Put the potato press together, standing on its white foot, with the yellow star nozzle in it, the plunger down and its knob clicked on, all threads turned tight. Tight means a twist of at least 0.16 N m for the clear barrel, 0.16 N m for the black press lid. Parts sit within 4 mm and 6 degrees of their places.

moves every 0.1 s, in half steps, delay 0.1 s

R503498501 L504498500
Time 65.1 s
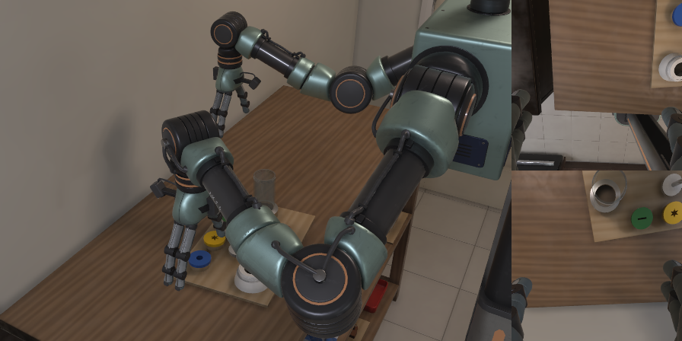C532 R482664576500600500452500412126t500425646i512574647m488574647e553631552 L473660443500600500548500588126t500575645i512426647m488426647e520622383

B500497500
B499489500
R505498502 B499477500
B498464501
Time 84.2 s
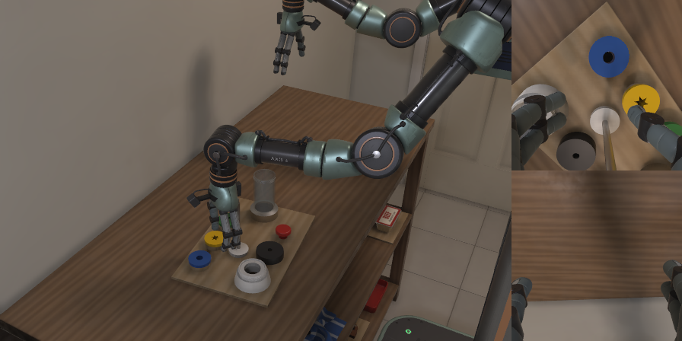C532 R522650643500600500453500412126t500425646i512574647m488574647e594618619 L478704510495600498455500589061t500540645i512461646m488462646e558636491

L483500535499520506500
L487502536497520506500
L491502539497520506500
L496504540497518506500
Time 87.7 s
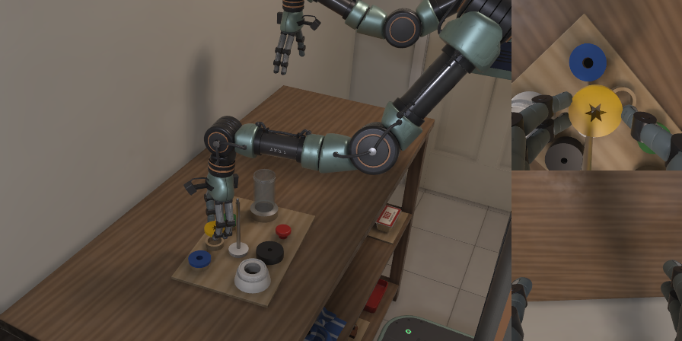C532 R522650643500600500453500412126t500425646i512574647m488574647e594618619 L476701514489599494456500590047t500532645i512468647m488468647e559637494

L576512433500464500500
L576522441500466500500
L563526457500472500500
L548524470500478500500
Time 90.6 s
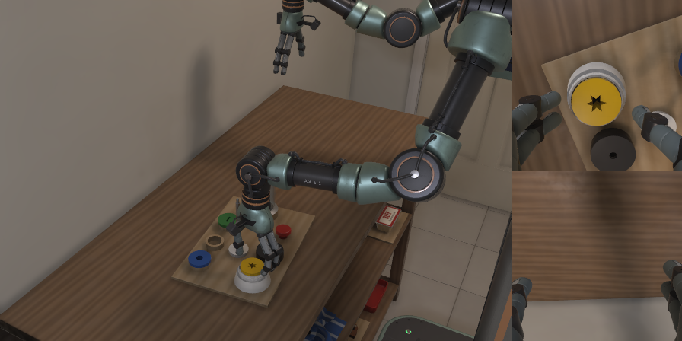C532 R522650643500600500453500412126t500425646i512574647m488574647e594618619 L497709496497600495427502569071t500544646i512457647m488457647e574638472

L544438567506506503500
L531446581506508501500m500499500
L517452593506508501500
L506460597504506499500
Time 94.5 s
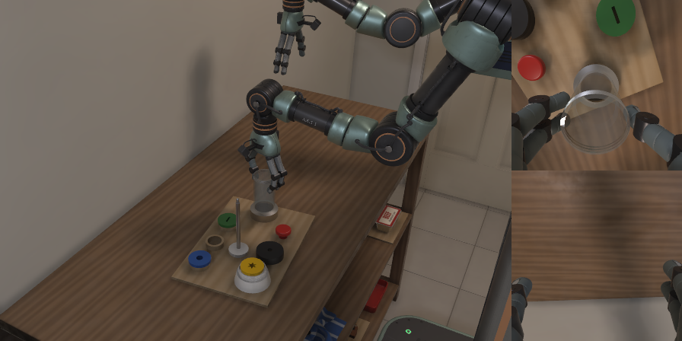C532 R522650643500600500453500412126t500425646i512574647m488574647e594618619 L503698558500600500434500575051t500535645i512466646m488466646e574646521

L503452472t500486496i500509498m500509498
L505440442t500475493i500515497m500514497
L506444416500498500500t500474492i500517496m500517496
L507456398t500475492i500520495m500519495
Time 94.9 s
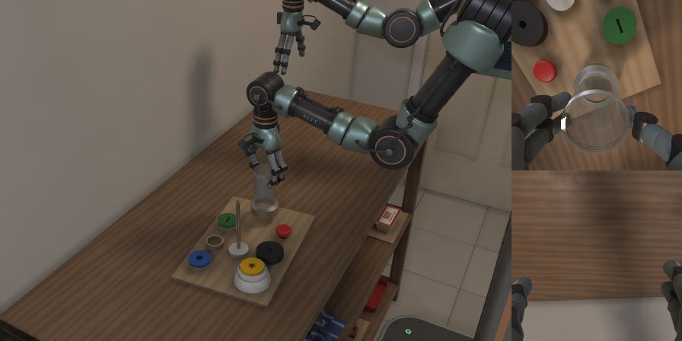C532 R522650643500600500453500412126t500425646i512574647m488574647e594618619 L503690552500600500434500575048t500533645i512467646m488468646e573646516

L506466393m500520495
L501474388
L496480391
L490484390
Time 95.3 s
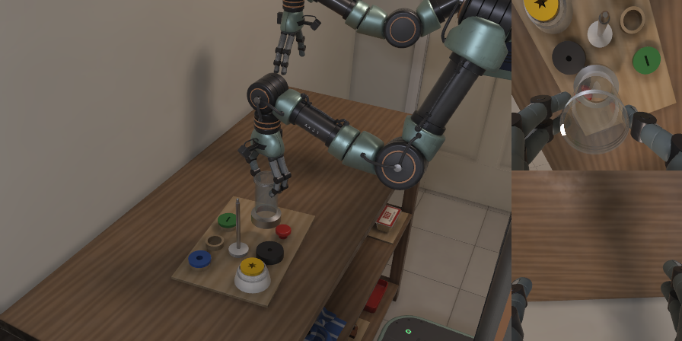C532 R522650643500600500453500412126t500425646i512574647m488574647e594618619 L504683533500600500433500575047t500532645i512468646m488468646e572645493

L486488393
L479496394
L474504399
L477510418
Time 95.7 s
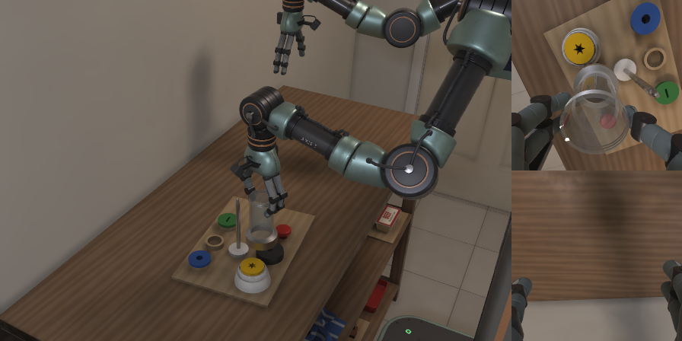C532 R522650643500600500453500412126t500425646i512574647m488574647e594618619 L500681508500600500433500575047t500532645i512468646m488468646e569633469

L483512442
L493508470
L500500492
hold
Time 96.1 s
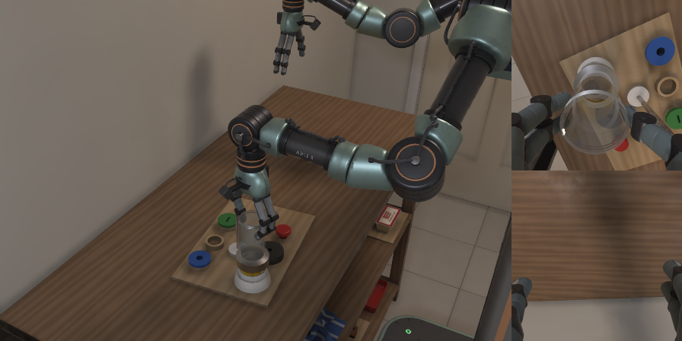C532 R522650643500600500453500412126t500425646i512574647m488574647e594618619 L496684495500600500433500574047t500532645i512468646m488468646e568627460

hold
hold
hold
L504496501
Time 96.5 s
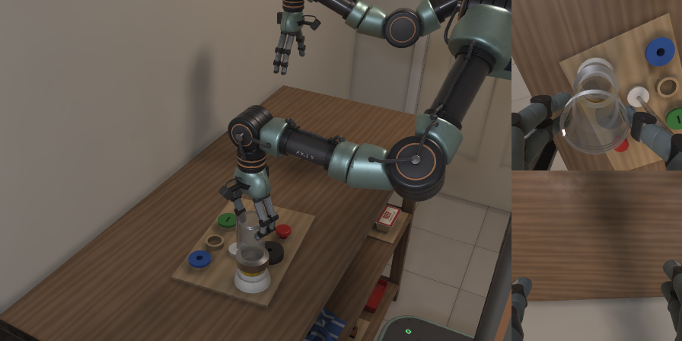C532 R522650643500600500453500412126t500425646i512574647m488574647e594618619 L496684495500600500433500575047t500532645i512468646m488468646e568627460

hold
hold
L506506501498500502500t500470489i500525493m500525493
L506518503t500468488i500526492m500526492
L506522503
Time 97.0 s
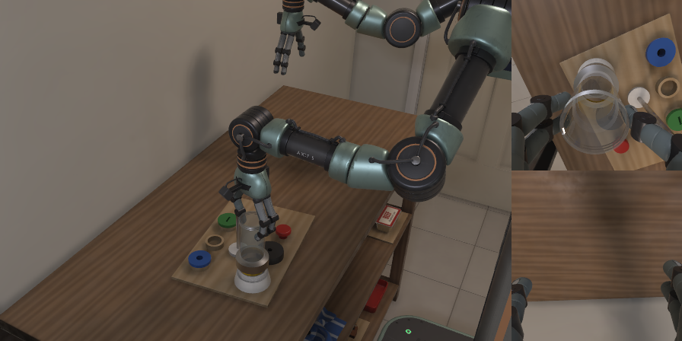C532 R522650643500600500453500412126t500425646i512574647m488574647e594618619 L496685495500600499433500575047t500532645i512468646m488468646e568627461

L502518500
L502516500
L504516501500508502500
L504508501500546502500
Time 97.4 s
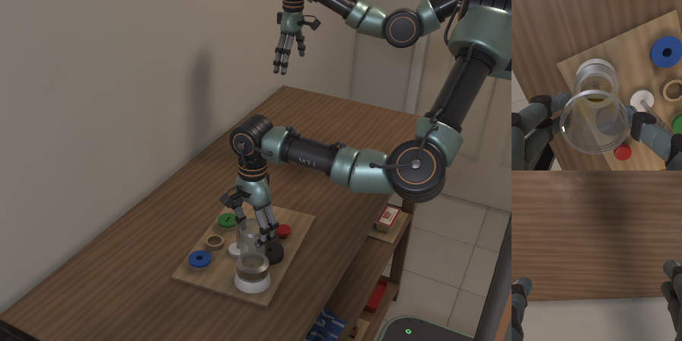C532 R522650643500600500453500412126t500425646i512574647m488574647e594618619 L496689495500600499433500575047t500532645i512468646m488468646e569630463

L504506501500586500500
L504506501500610498500
L504506499500616500500
L504506499500616500500
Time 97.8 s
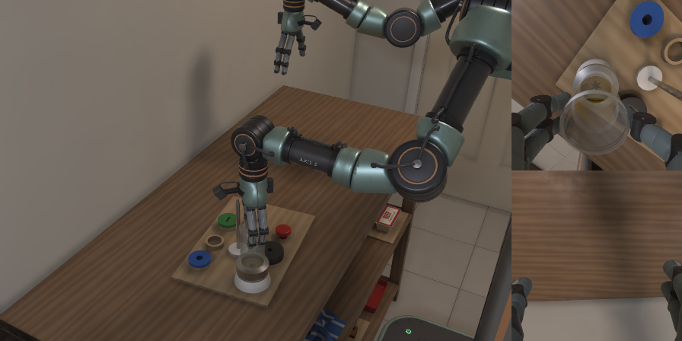C532 R523650643500600500453500412126t500425646i512574647m488574647e594618619 L496690495499600499477500597047t500532645i512468646m488468646e570630463

L504506499500614500500
L504506499500616498500
L504506499500614500500
L504506499500614500500
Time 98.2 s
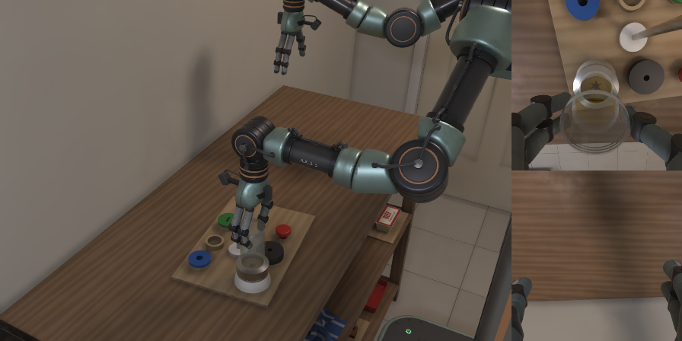C532 R523650643500600500453500412126t500425646i512574647m488574647e594618619 L496690495499600500563500578047t500532645i512468646m488468646e570629462

L504506499500616500500
L502506500500616498500
L502506500500614498500
L502506500500616500500
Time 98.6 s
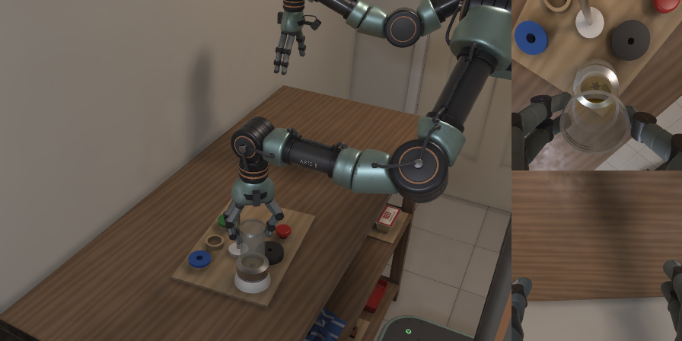C532 R523650643500600500453500412126t500425646i512574647m488574647e594618619 L496690495500600501600500508047t500532645i512468646m488468646e570629462

L502506500500616500500
L502506500500616500500
L502506500500618498500
L502506500500616498500
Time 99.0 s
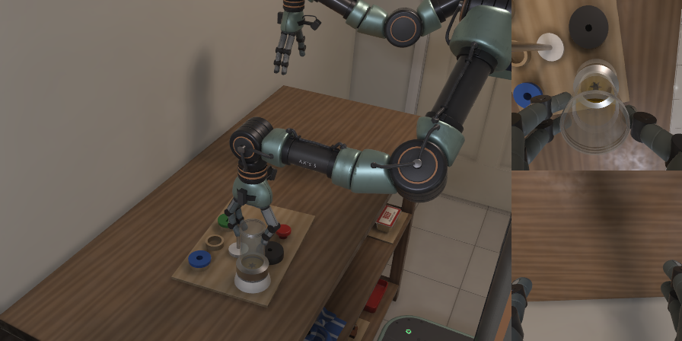C532 R523650643500600500453500412126t500425646i512574647m488574647e594618619 L496690495500600501574500433047t500532645i512468646m488468646e569629463

L502506500500614500500
L504506501500614500500
L504506501500616500500
L504506503500614500500
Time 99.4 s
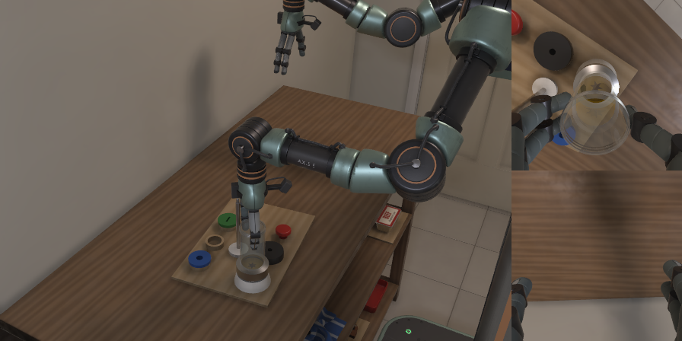C532 R523650643500600500453500412126t500425646i512574647m488574647e594618619 L496690494501600500513500401047t500532645i512468646m488468646e569629463

L504506503500614500500
L504506503498616500500
L504506503498616500500
L504506503500618500500
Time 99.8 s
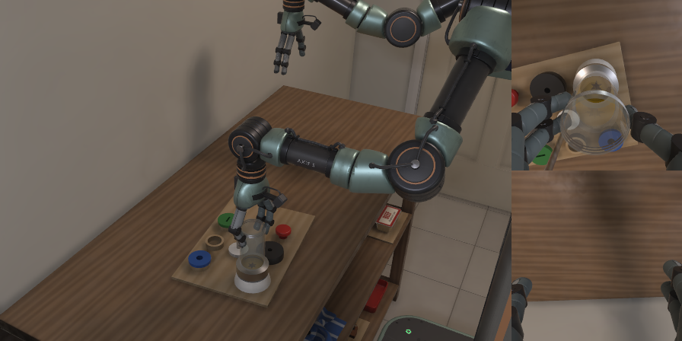C532 R523650643500600500453500412126t500425646i512574647m488574647e594618619 L496690495500600499430500429047t500532645i512468646m488468646e569630464

L504506501500616498500t500475492i500520495m500519495
L504506501500616500500t500491498i500507499m500507499
L504506501500608500500t500501500i500499500m500499500
L506502501500570500500t500502500i500498500m500498500
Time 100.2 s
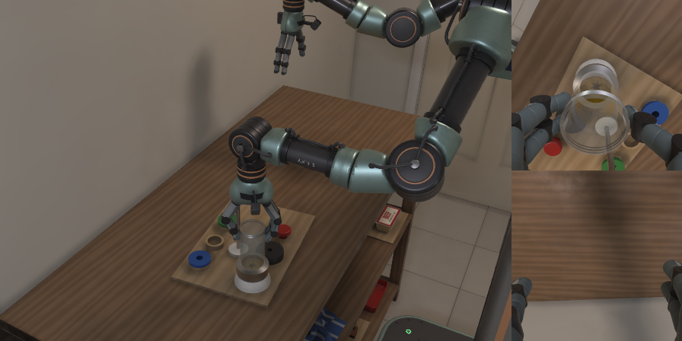C532 R523650643500600500453500412126t500425646i512574647m488574647e594618619 L496690495500600499400500502048t500532645i512467646m488467646e569630464

L504496501t500503500i500497500m500497500
Lt500504500i500496500m500496500
Lt500508500i500493500m500493500
Lt500506500i500495500
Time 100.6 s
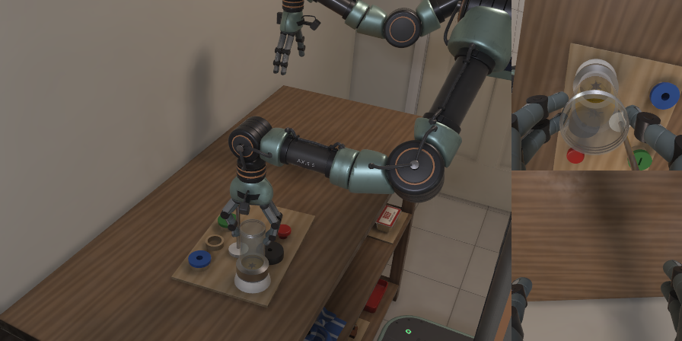C532 R522650643500600500453500412126t500425646i512574647m488574647e594618619 L496690495500600499403500523055t500536645i512464646m488464646e569630464

Lm500497500
L504496501500494500500
L504498501500458500500
L504498501500418502500i500500501
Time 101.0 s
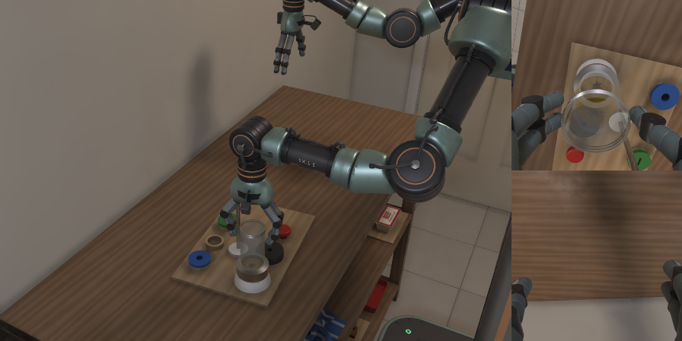C532 R522650643500600500453500412126t500425646i512574647m488574647e594618619 L496690495500600499402500519064t500541645i512460646m488460646e569630464

L504498501500394502500
L502496500500390502500
L502496500500390500500
L504498501500390500500
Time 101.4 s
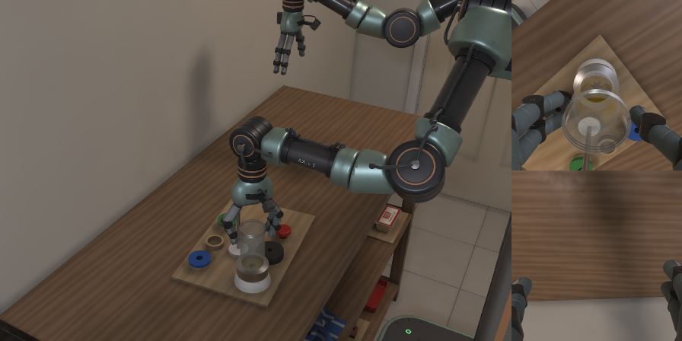C532 R522650643500600500453500412126t500425646i512574647m488574647e594618619 L496690495500600499414499449065t500541645i512460647m488460646e569630464

L504498501500390502500
L504498501500390502500
L504496501500390502500
L504496501500392500500
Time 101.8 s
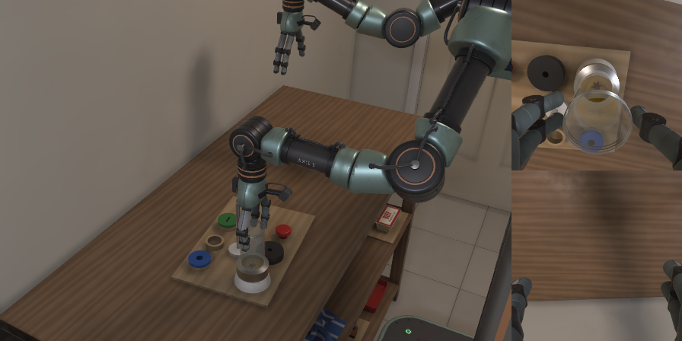C532 R522650643500600500453500412126t500425646i512574647m488574647e594618619 L496690495500600499476499403065t500541645i512460647m488460646e569630464

L504498501502392500500
L504498501502390502500
L504498499500390502500
L502496500500390500500
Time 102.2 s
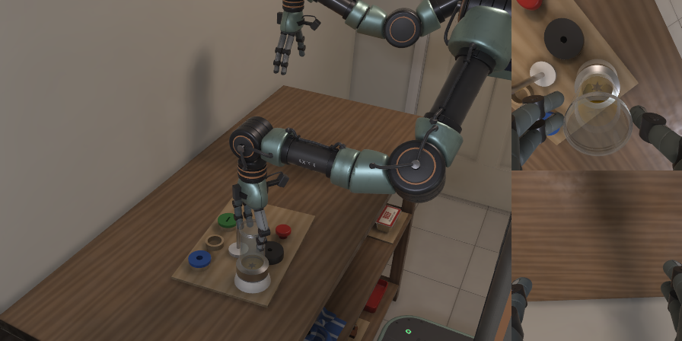C532 R522650643500600500453500412126t500425646i512574647m488574647e594618619 L496690495500600500551500414065t500541645i512460647m488460646e570630463

L502496500500392500500
L504498501500392500500
L504498501500392502500
L504498501500392502500
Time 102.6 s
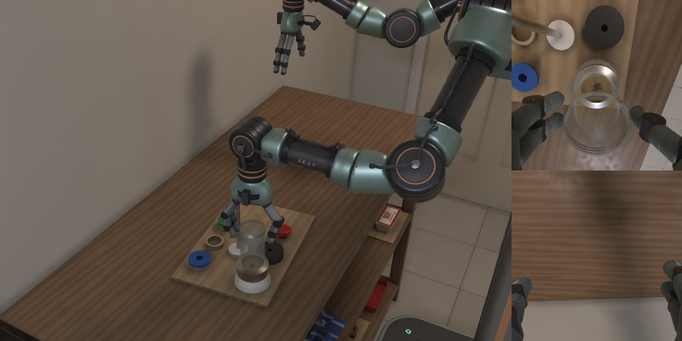C532 R522650643500600500453500412126t500425646i512574647m488574647e594618619 L496690495500600500597500474065t500541645i512460647m488460646e569630463

L504496501500390500500
L504496501500388500500
L502496500500390500500
L504498501500390502500
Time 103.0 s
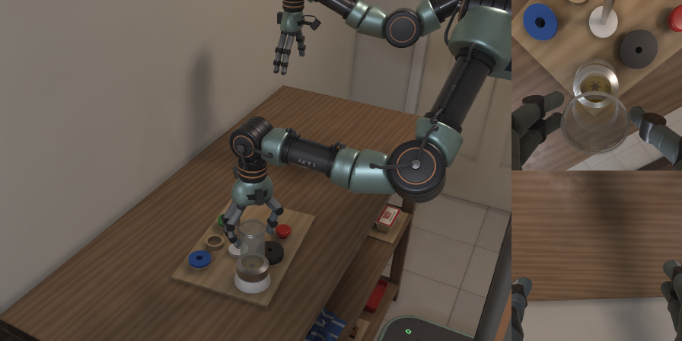C532 R522650643500600500453500412126t500425646i512574647m488574647e594618619 L496690495500600500587500550065t500541645i512460647m488460646e569630463

L504498501500392502500
L504498501500390500500
L504496501500390500500
L504496501500390500500t500496501i500504500m500504501
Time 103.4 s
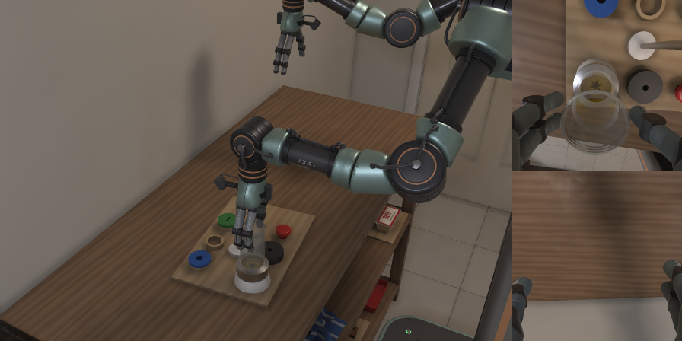C532 R522650643500600500453500412126t500425646i512574647m488574647e594618619 L496690495500600500527500596065t500541645i512460647m488460646e570630463

L504498501500392500500t500495501i500505500m500505501
L502498500500396500500
L504498501500434502500t500495500i500505500m500505500
L504496501500472502500t500495500i500505500m500505500
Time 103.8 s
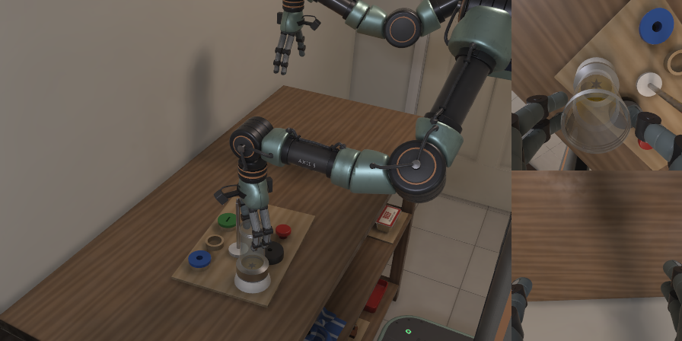C532 R522650643500600500453500412126t500425646i512574647m488574647e594618619 L496690495500600500455500589056t500537646i512464647m488464647e570630463

Lt500495500i500505500m500505500
Lt500500499i500501500m500505500
L502498500t500498499i500501499m500501499
L502502500t500486497i500511498m500509498
L502506500500508500500t500473492i500520495m500518495
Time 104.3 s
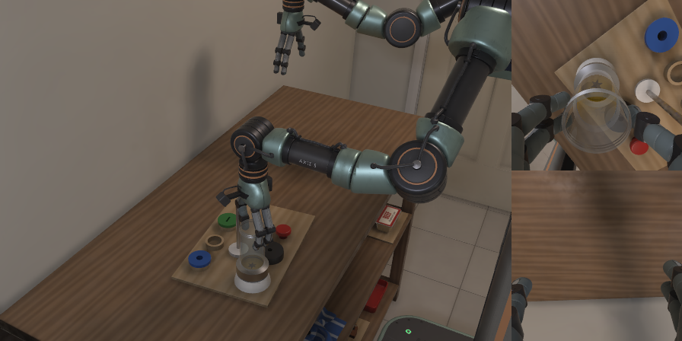C532 R522650643500600500453500412126t500425646i512574647m488574647e594618619 L496690495500600500451500587052t500536646i512466647m488468647e570630463

L504504501500544500500t500466488i500526493m500525493
L504504499500582500500m500525493
L504504499500604500500i500527493m500526493
L502504498500612500500i500527492
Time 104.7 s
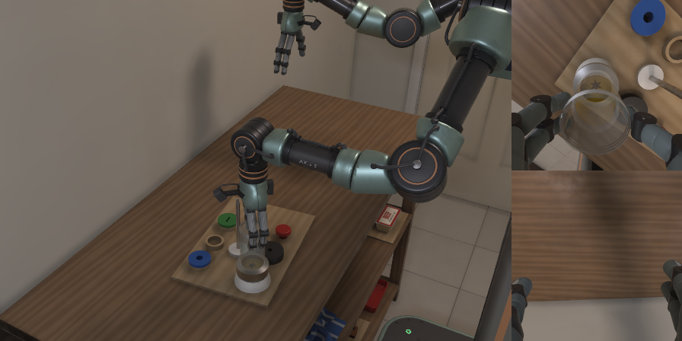C532 R523650643500600500453500412126t500425646i512574647m488574647e594618619 L496691495500600500477500597047t500532645i512467646m488469646e570630463

L502504498500612500500
L502504498500614500500
L502504500500612500500
L502504500500610498500
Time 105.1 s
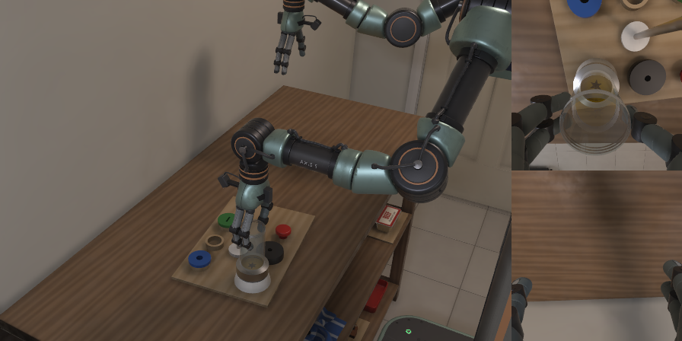C532 R523650643500600500453500412126t500425646i512574647m488574647e594618619 L497691495499600500561500579047t500532645i512468646m488469646e570630463

L502504500500612498500
L502504500500614500500
L502504502502614500500
L502504502500612500500
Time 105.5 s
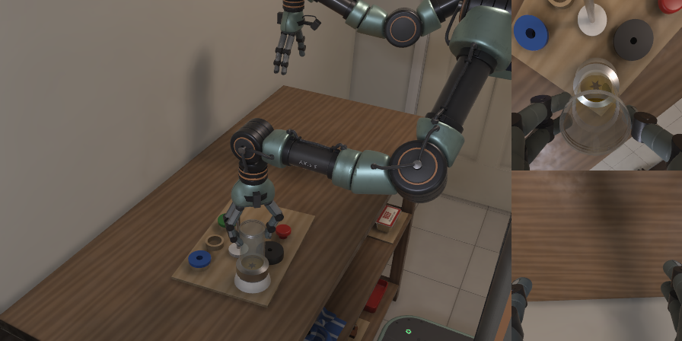C532 R522650643500600500453500412126t500425646i512574647m488574647e594618619 L496691495500600500599500513047t500532645i512468646m488469646e570630463

L502504502500610498500
L504504503500610498500
L504504503500612498500
L504504503500612500500
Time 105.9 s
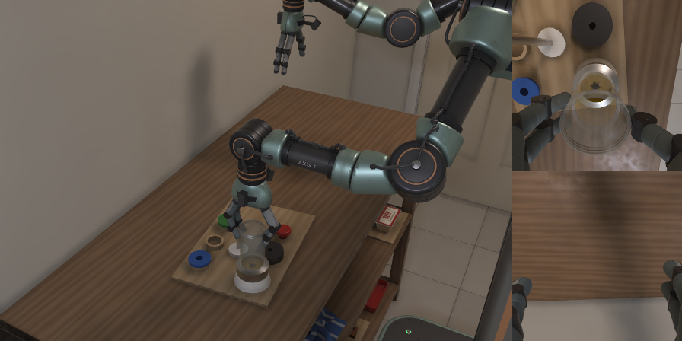C532 R522650643500600500453500412126t500425646i512574647m488574647e594618619 L496691494500600500579500439047t500532645i512468646m488469646e569630463

L504504503500612500500
L506504503500610500500
L506504503500612498500
L506504503500612498500
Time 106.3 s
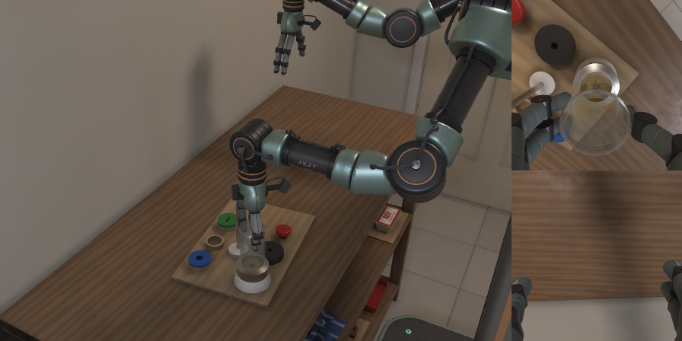C532 R522650643500600500453500412126t500425646i512574647m488574647e594618619 L496691495500600500513500401047t500532645i512468646m488469646e570630463

L506504503500612498500
L506504503500612500500
L506504503500612500500
L507504503500612500500
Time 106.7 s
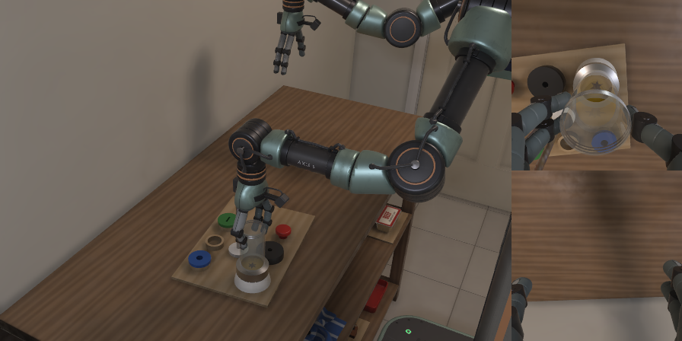C532 R522650643500600500453500412126t500425646i512574647m488574647e594618619 L496691495500600500439500421047t500532645i512468646m488469646e569630464

L508504501500612500500
L506504501500612500500t500475492i500520495m500519495
L506504501500614500500t500491498i500507499m500507499
L506502501500604500500t500501500i500499500m500499500
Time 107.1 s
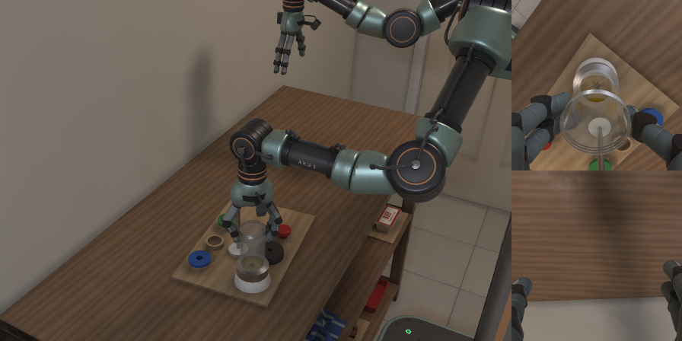C532 R522650643500600500453500412126t500425646i512574647m488574647e594618619 L496691495500600500402500478047t500532645i512468646m488469646e570630464

L506498499500570500500t500502500i500498500m500498500
L504494499t500503500i500497500m500497500
L504494501t500503500i500496500m500496500
Lt500507500i500493500m500492500
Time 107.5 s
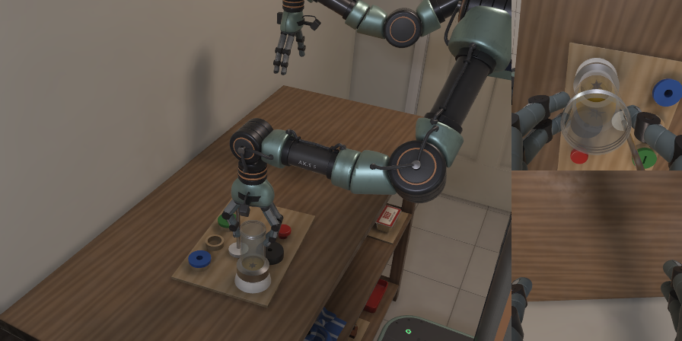C532 R522650643500600500453500412126t500425646i512574647m488574647e594618619 L496691495500600500404500527052t500536645i512466646m488467646e570630463

Lt500505500i500495500
hold
L504498501500494500500m500498500
L504498501500458500500
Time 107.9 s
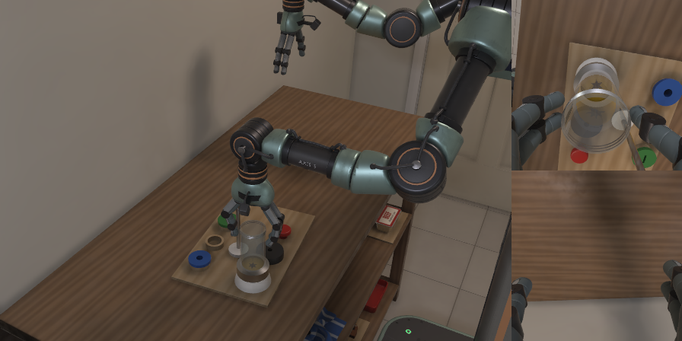C532 R522650643500600500453500412126t500425646i512574647m488574647e594618619 L496691495500600500404500527064t500541645i512460646m488460646e570630463

L502498500500416500500
L502496500500394500500
L504496501500390500500
L504496501500390500500
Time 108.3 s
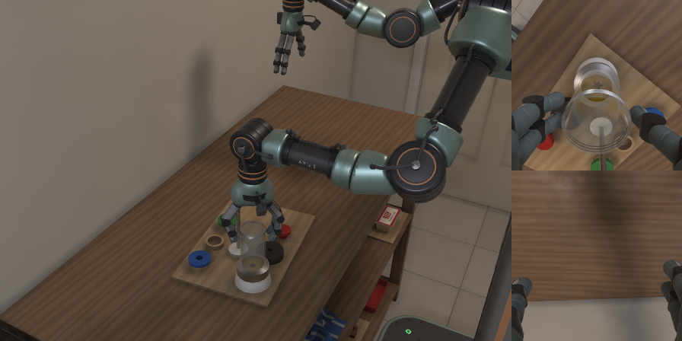C532 R522650643500600500453500412126t500425646i512574647m488574647e594618619 L496691495500600500402500479064t500541645i512460646m488459646e570630463

L504498499500390500500
L502498498500392500500
L502498500498390500500
L504496501500390500500
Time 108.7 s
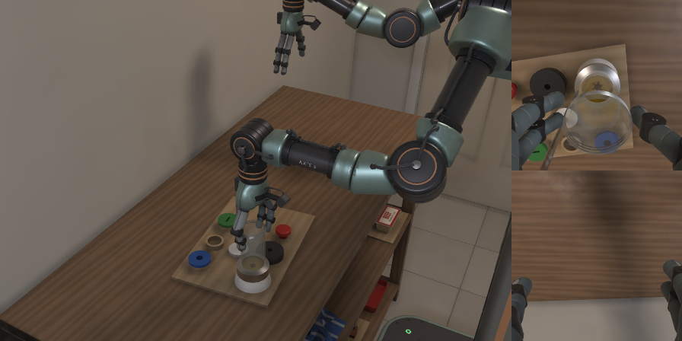C532 R522650643500600500453500412126t500425646i512574647m488574647e594618619 L496691495500600500453500412064t500541645i512460646m488459646e570630463

L504496501500390500500
L504498501500392500500
L504498501500390500500
L504498501500390500500
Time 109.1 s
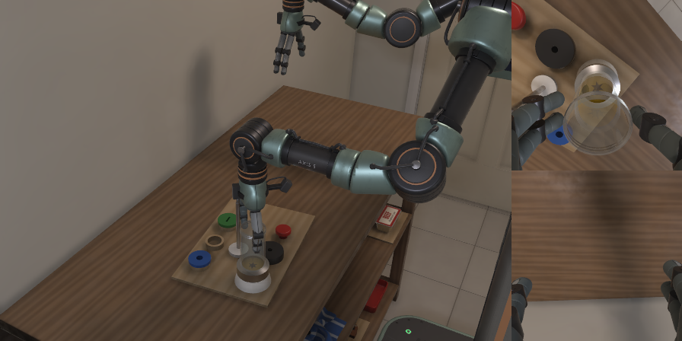C532 R522650643500600500453500412126t500425646i512574647m488574647e594618619 L496691495500600500529500404064t500541645i512460646m488459646e570630463

L502496500500392500500
L502496500500390500500
L504496501500392500500
L504498501500392500500
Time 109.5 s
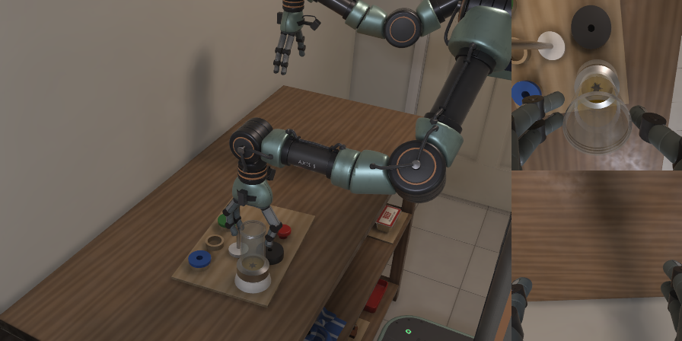C532 R522650643500600500453500412126t500425646i512574647m488574647e594618619 L496691495500600500588500452064t500541645i512460646m488459646e570630463

L504498501500388500500
L504498501500390500500
L504498501498390500500
L504498501498392500500
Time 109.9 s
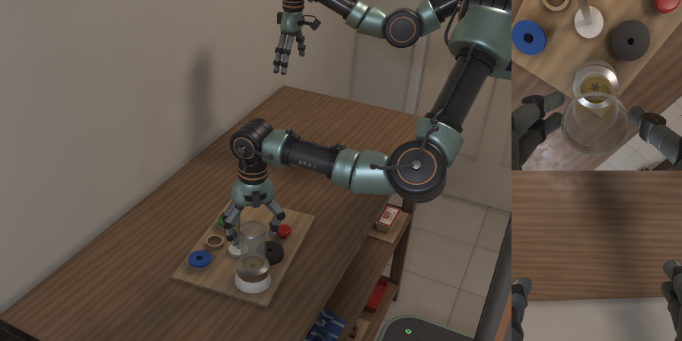C532 R522650643500600500453500412126t500425646i512574647m488574647e594618619 L497691495500600501596500528064t500541645i512460646m488459646e570630463

L502496500500390502500
L502496500500390502500
L504496499500390500500
L504498501500390500500
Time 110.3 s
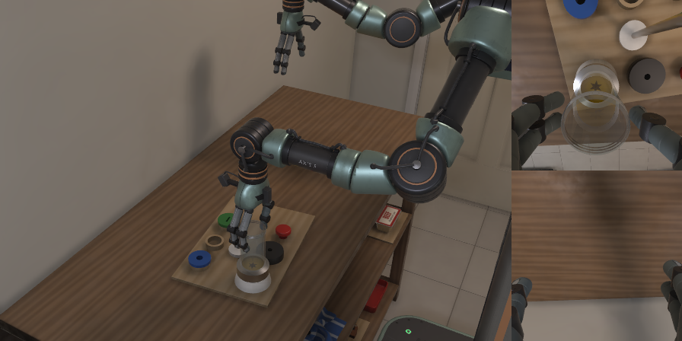C532 R522650643500600500453500412126t500425646i512574647m488574647e594618619 L496691495500600500548500588064t500541645i512460646m488459646e570630463

L504498501500392500500
L504498501500392500500
L504496499500390500500t500496500i500504500m500504500
L504496501500390500500t500495500i500505500m500505500
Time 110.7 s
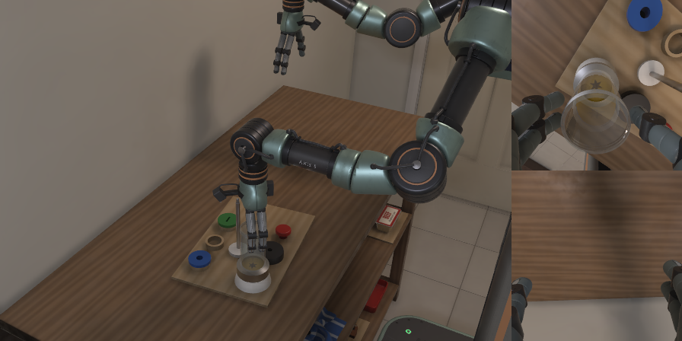C532 R522650643500600500453500412126t500425646i512574647m488574647e594618619 L497691495500600500473500596064t500541645i512460646m488459646e570630463

L502498500500398500500
L502498500500436500500t500495500i500505500m500505500
L504498501500474500500t500495500i500505500m500505500
Lt500500501i500505500m500505500
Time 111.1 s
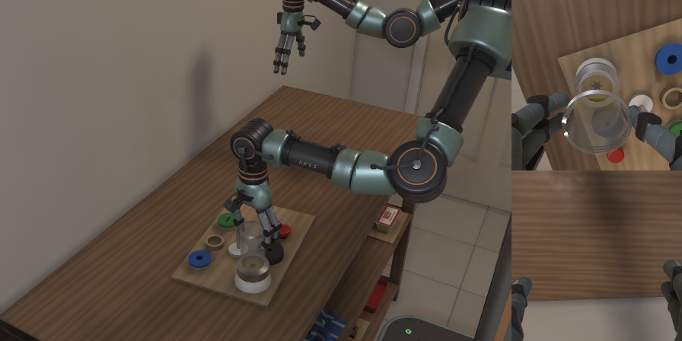C532 R522650643500600500453500412126t500425646i512574647m488574647e594618619 L497691495500600500425500566054t500536645i512465646m488465646e570630463

Li500500501m500505500
Li500499500m500505500
L502502500t500498500i500501500m500500501
L502506500500504502500t500484496i500512497m500509498
L502506500500528502500t500469490i500523494m500520494
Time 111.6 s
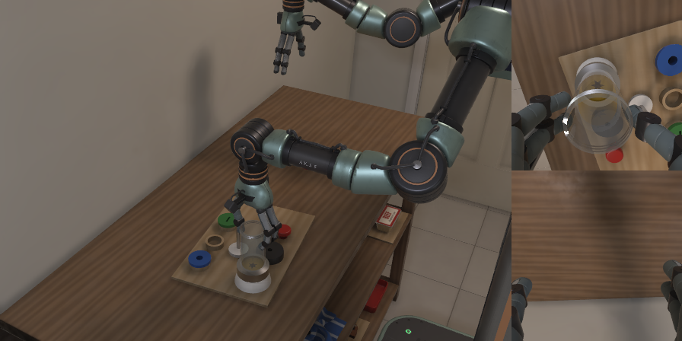C532 R522650643500600500453500412126t500425646i512574647m488574647e594618619 L497691495500600500424500565053t500537646i512466647m488469647e570630463

L504506501498556500500t500460483i500531490m500530489
L504506501498572500500
L504506499500574500500t500461484i500531490m500531490
L504508499502574500500
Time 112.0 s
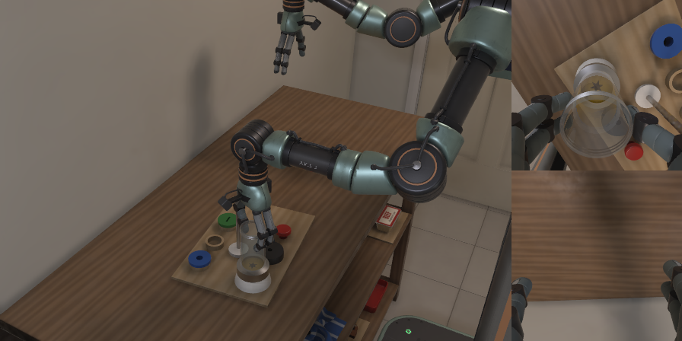C532 R523650643500600500453500412126t500425646i512574647m488574647e594618619 L497692495500600499449500586047t500533644i512469646m488469646e570631464

L504510499500574500500
L504510499500574500500
L502512500500574498500
L502514500500576498500
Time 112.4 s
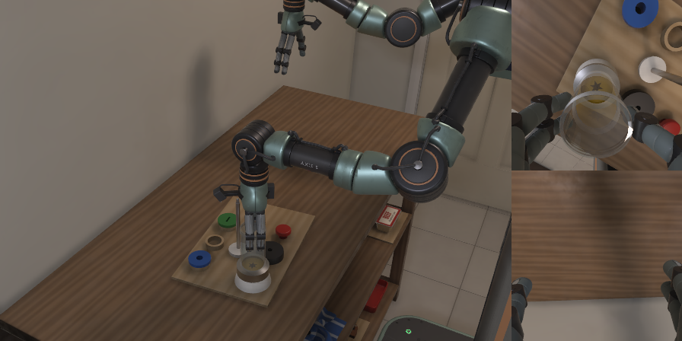C532 R523650643500600500453500412126t500425646i512574647m488574647e594618619 L497692495499600500498500600047t500533644i512469646m488469646e570631464

L502516500500576498500
L502518500500574500500
L502518500502570498500
L502518500502548498500
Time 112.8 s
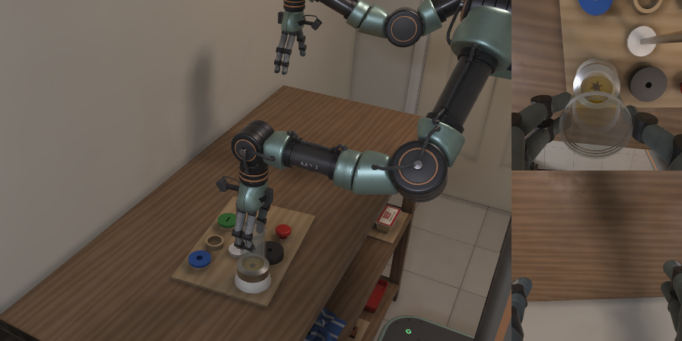C532 R523650643500600500453500412126t500425646i512574647m488574647e594618619 L497692495499600499548501588047t500533644i512469646m488469646e570631464

L502518500
hold
hold
L504506501500502500500t500480495i500517497m500516497
